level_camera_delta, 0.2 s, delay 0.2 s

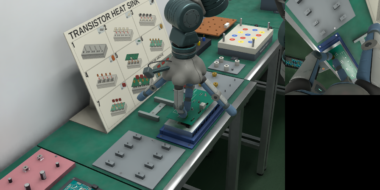R 75 576 876, 0 100 0, 38 0 92, 8, tips 0 -14 158, 124 0 138, 0 13 157, -124 0 138. Camera 659, -3 51 86, 100 6 0

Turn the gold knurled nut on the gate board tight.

R500500500500394500500t500500499i500500500m500500500r500500499
